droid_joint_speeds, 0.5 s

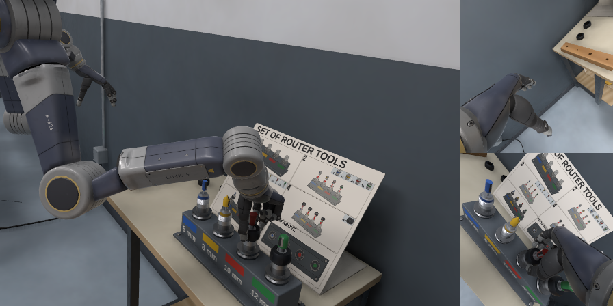R joints 68 31 -26 79 45 -87 -58, 439 -475 129, 0 -1 -100, 94 35 -1, 43, tips 15 18 125, 24 75 126, 6 76 125, -10 40 66, -22 39 60. L joints 19 15 24 120 25 -109 -41, 383 339 219, 0 0 -100, -98 19 0, 96, tips 15 12 123, 21 -106 124, 4 -106 125, -13 -107 122, -28 -104 102. Torso joints 681. Base. Camera -28 -929 529, 61 72 -34, 78 -61 11

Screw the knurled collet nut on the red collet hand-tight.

[-0.03, 0.17, -0.02, -0.24, 0.17, -0.17, -0.38, 0.76, 0.000, -0.001, 0.000, 0.000, -0.012, 0.000, 0.000, -0.010, 0.000, 0.000, 0.000, 0.000, 0.000, 0.000, 0.000, 0.00, 0.00, 0.00, 0.00, 0.00, 0.00, 0.00, 0.00, 0.000, 0.000, 0.000, 0.000, 0.000, 0.000, 0.000, 0.000, 0.000, 0.000, 0.000, 0.000, 0.000, 0.000, 0.000, 0.000, 0.000, 0.000, 0.000]
